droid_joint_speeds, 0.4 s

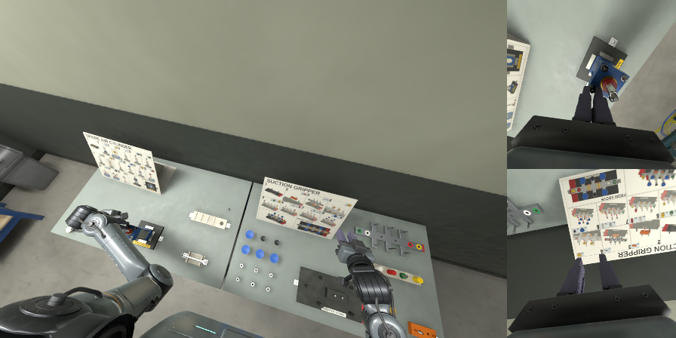R joints -38 12 11 136 -20 -51 26, 363 -300 314, 71 0 -71, 0 100 -1, 30. L joints 0 2 67 92 16 -94 22, 169 626 170, 0 0 -100, -96 -27 0, 9. Torso joints 700. Base. Head 15 64. Camera 220 16 992, 42 11 -90, 26 -97 0

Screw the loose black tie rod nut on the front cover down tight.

[0.00, 0.00, 0.00, 0.00, 0.00, 0.00, 0.00, 0.68, 0.06, -0.02, 0.21, 0.00, -1.00, 0.01, -1.45, 0.93, 0.000, 0.000, 0.000, 0.000, 0.00, 0.00]
